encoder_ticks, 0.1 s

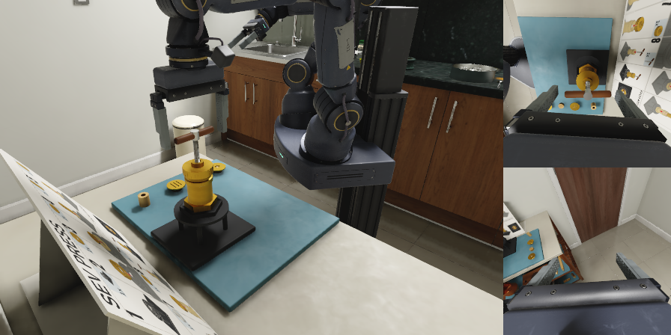R joints 23 -47 -3 132 27 52 125, 288 -262 1081, 78 27 -57, 26 -96 -10, 110. L joints 5 17 -23 70 -11 85 -84, 438 461 1024, 0 0 -100, 84 55 0, 110. Torso joints 425. Base. Camera 413 1025 1248, -12 -87 -47, -99 14 0
2306,1512,2019,3545,2350,2637,3470,110,2105,2244,1783,2844,1921,3014,1096,110,425,0,0,2048

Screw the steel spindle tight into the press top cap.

2305,1511,2019,3545,2350,2637,3469,110,2090,2226,1786,2830,1908,3037,1104,110,425,0,0,2048
